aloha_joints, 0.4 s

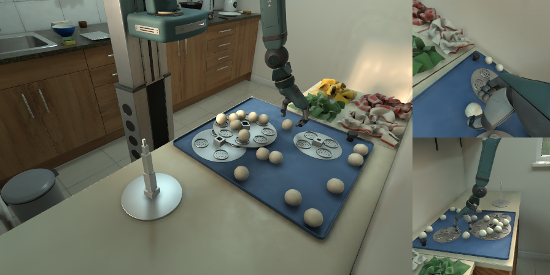R joints -2 59 105 -15 18, 600 39 54, -9 19 -98, 97 -22 -13, 49, tips 15 14 125, 21 79 126, 4 78 125. Torso joints 827. Base. Camera 701 -770 494, -40 70 -59, 85 52 3
[-0.027, 1.036, 1.827, -0.259, 0.317, 0.51, 0.015, 0.014, 0.125, 0.021, 0.079, 0.126, 0.004, 0.078, 0.125, 0.827, 0.000, 0.000, 0.000]

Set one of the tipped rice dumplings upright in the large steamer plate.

[-0.043, 1.039, 1.717, -0.029, 0.080, 0.51, 0.015, 0.015, 0.125, 0.021, 0.079, 0.125, 0.004, 0.078, 0.125, 0.827, 0.000, 0.000, 0.000]
